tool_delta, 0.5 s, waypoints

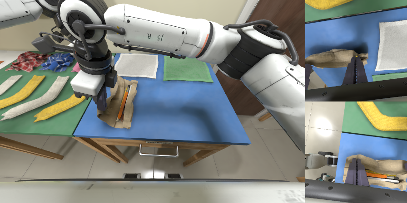R -177 296 214, -28 96 1, 7 1 100, 2. L -178 289 381, 40 92 -2, 5 0 100, 3. Base. Head 0 52. Camera 1181, 0 78 62, 100 0 0

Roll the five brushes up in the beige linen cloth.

R527499534500514500503 L542500506500474500502 B500500500 E501500
